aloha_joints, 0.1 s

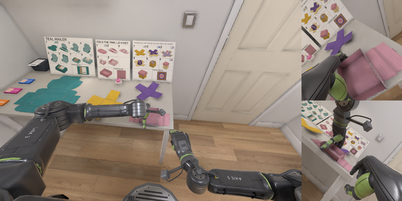R joints 36 45 -94 130 -41 -74 91, 376 -71 821, 56 16 -82, 79 21 58, 17, tips 15 25 124, 15 69 125, 6 44 74, -10 40 66, -21 39 60. L joints 67 31 -90 105 31 -75 80, 497 74 812, 0 0 -100, -100 2 0, 96, tips 15 33 109, 21 -125 111, 4 -114 121, -13 -118 114, -28 -110 98. Torso joints 402. Base. Head 6 46. Camera 102 8 1372, 69 7 -72, 10 -99 0
[1.161, 0.545, -1.567, 1.831, 0.538, -1.316, 1.404, 1.00, 0.015, 0.033, 0.109, 0.021, -0.125, 0.111, 0.004, -0.114, 0.121, -0.013, -0.118, 0.114, -0.028, -0.110, 0.098, 0.621, 0.780, -1.646, 2.275, -0.708, -1.288, 1.596, 0.17, 0.015, 0.025, 0.124, 0.015, 0.069, 0.125, 0.006, 0.044, 0.074, -0.010, 0.040, 0.066, -0.021, 0.039, 0.060, 0.402, 0.000, 0.000, 0.000, 0.103, 0.803]

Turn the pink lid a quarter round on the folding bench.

[1.162, 0.545, -1.566, 1.834, 0.539, -1.319, 1.405, 1.00, 0.015, 0.034, 0.109, 0.021, -0.126, 0.110, 0.004, -0.110, 0.124, -0.013, -0.119, 0.114, -0.028, -0.107, 0.100, 0.621, 0.780, -1.646, 2.275, -0.708, -1.288, 1.596, 0.18, 0.014, 0.026, 0.124, 0.015, 0.069, 0.125, 0.006, 0.044, 0.074, -0.010, 0.040, 0.065, -0.021, 0.040, 0.059, 0.402, 0.000, 0.000, 0.000, 0.102, 0.803]
